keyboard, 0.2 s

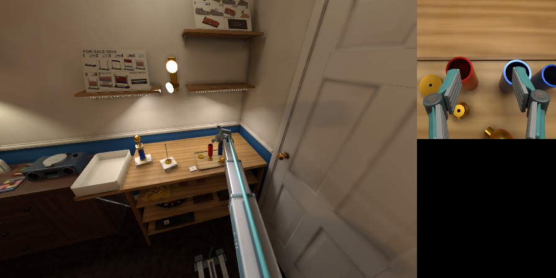R 69 608 1013, -20 67 71, 96 -1 28, 60. Camera 783, 0 50 86, 100 0 0

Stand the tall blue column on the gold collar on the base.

> d19 f10 w11 e1
